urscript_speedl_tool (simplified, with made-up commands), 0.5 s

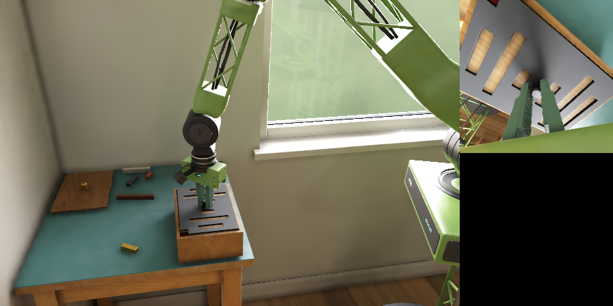R -68 599 856, 0 100 0, -86 0 51, 15. Base. Camera 681, 0 45 89, 100 0 0

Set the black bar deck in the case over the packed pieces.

speedl(in_tool([0.000, 0.000, 0.021, 0.00, 0.00, 0.00]), a=5)
rq_move(254)
set_base([0.000, 0.000, 0.000])
